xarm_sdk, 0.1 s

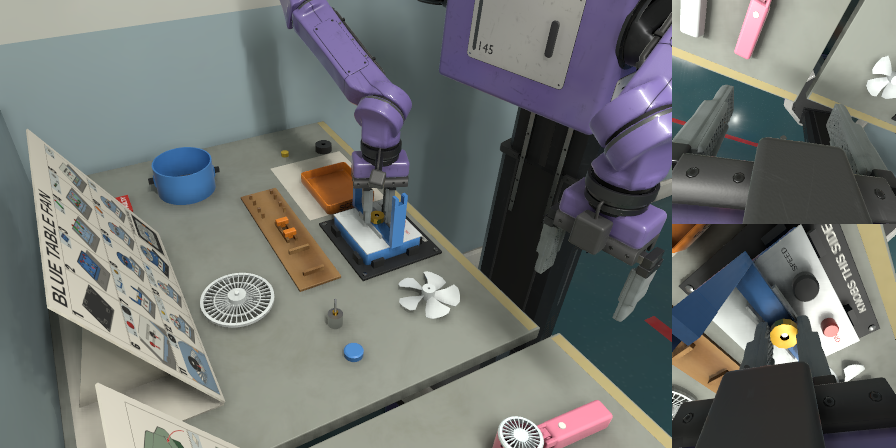R 370 -66 61, 0 0 -100, -81 58 0, 26. L 410 334 207, 0 0 -100, 0 -100 0, 94. Base. Camera 945 518 668, -50 -61 -61, -77 63 0
right.set_servo_cartesian([369.9, -65.9, 61.4, 179.9, 0.2, -125.7])
right.set_gripper_position(237)
left.set_servo_cartesian([409.8, 334.3, 207.1, -179.9, 0.1, 0.2])
left.set_gripper_position(850)
base.move(0.0, 0.0, 0.0)

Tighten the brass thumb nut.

right.set_servo_cartesian([370.0, -65.9, 61.3, 179.9, 0.2, -157.2])
right.set_gripper_position(0)
left.set_servo_cartesian([410.1, 334.4, 206.8, -179.9, 0.2, 0.2])
base.move(-0.1, 0.0, 0.0)
